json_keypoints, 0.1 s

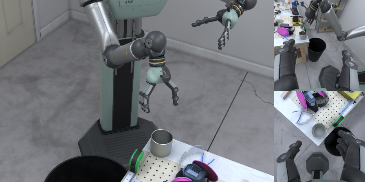R 687 -103 1096, 41 0 -91, 2 -100 1, 103, tips 0 -61 145, 23 58 147, 0 59 146, -23 58 147. L 443 193 1216, 29 -87 -40, -92 -36 13, 126, tips 0 76 145, 23 -74 147, 0 -74 147, -23 -74 147. Camera 1773 -617 2082, -74 28 -61, 32 95 5
{"right": {"points": [637.6, -103.5, 1205.0, 685.3, -42.2, 1094.9, 688.0, -164.7, 1096.1], "thumb": [0.0, -60.9, 145.2], "index": [23.0, 58.5, 147.1], "middle": [0.0, 59.3, 146.3], "ring": [-23.0, 58.4, 147.1]}, "left": {"points": [408.8, 297.2, 1264.3, 375.7, 166.4, 1225.4, 510.6, 219.3, 1206.8], "thumb": [0.0, 75.8, 144.9], "index": [23.0, -74.1, 146.5], "middle": [0.0, -74.1, 146.5], "ring": [-23.0, -74.1, 146.5]}}

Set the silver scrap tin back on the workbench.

{"done": true}
